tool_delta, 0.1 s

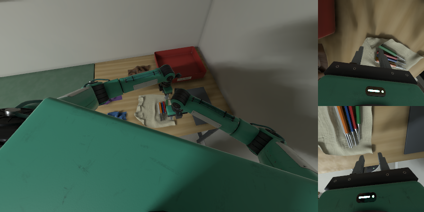R 96 690 291, 0 100 0, 98 0 20, 40. L 42 727 473, -1 100 0, 32 0 -95, 44. Base. Head 18 62. Camera 779, 0 88 47, 100 0 0

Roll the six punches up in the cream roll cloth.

R499500504 L501500500500500488500 E499500
